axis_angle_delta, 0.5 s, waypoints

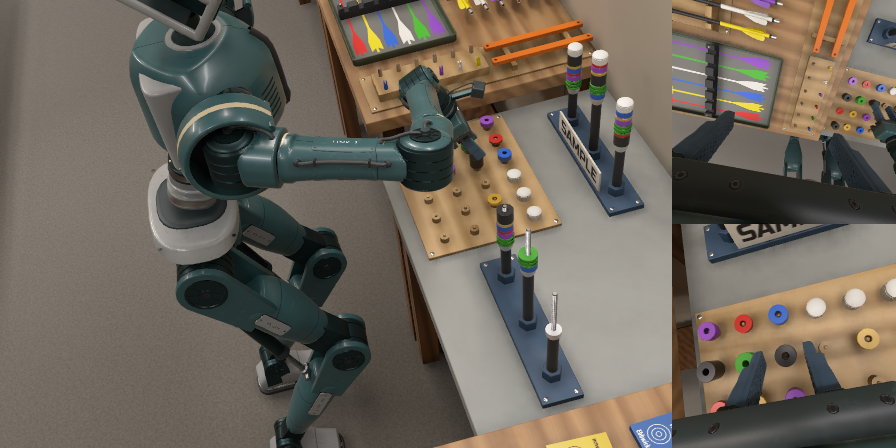R 501 -51 856, 48 1 -88, 0 -100 -1, 44. L 507 303 1176, 0 0 -100, 0 -100 0, 110. Base. Camera 139 -1327 2049, 3 70 -72, 97 -20 -16

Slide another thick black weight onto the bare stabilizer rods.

right position: 0.1 0.1 -3.9; rotation: 0.39 0.92 -0.04 0.5
left position: 0.0 0.0 0.0
